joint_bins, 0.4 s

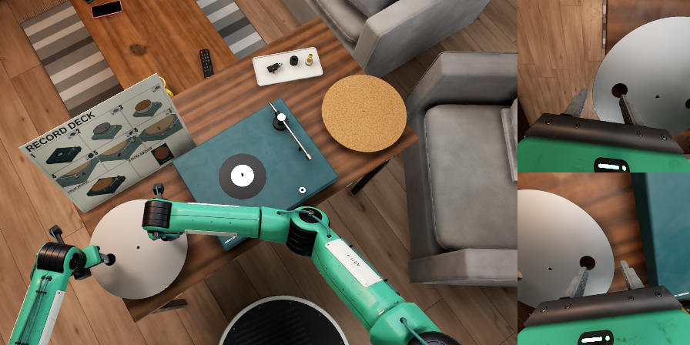R joints 56 -6 -70 66 -131 94 63, 582 140 85, 0 0 -100, 2 -100 0, 62. L joints 47 55 -59 93 67 -85 -147, 579 392 84, 0 0 -100, 1 -100 0, 62. Torso joints 714. Base. Camera 320 -15 1247, 27 -12 -96, -39 -92 0

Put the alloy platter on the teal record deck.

125 128 125 123 126 121 125 144 125 124 126 121 126 132 125 144 128 128 128 128
